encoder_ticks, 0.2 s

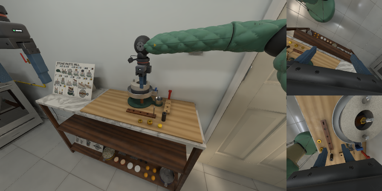R joints 119 25 -102 105 -65 84 1, 678 43 208, 1 0 -100, 97 -26 1, 45. L joints 156 74 -108 135 136 -110 66, 376 347 354, 0 0 -100, 0 100 0, 110. Torso joints 443. Camera 149 9 446, 86 5 -51, 6 -100 0
3406,2329,886,3242,1309,3005,2060,45,3822,2893,824,3579,3592,802,2796,110,443

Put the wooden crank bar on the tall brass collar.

3390,2357,872,3312,1282,2976,2096,45,3821,2893,823,3579,3591,802,2796,110,444
